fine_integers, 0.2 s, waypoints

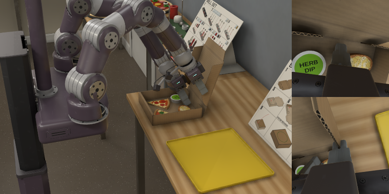R 551 -10 1066, 50 -7 -86, -9 -100 3, 3. L 525 92 959, 42 -31 -85, -1 -94 34, 0. Base. Camera -118 -1418 1896, 25 84 -49, 96 -30 -1
55134,-975,106632,29819,-1309,8046,303,52513,9166,95926,27340,877,5995,0,0,0,0

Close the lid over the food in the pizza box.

51973,-1043,106132,29834,-1367,7867,486,52438,9252,95408,27425,1054,5932,32,-9,-2,-1
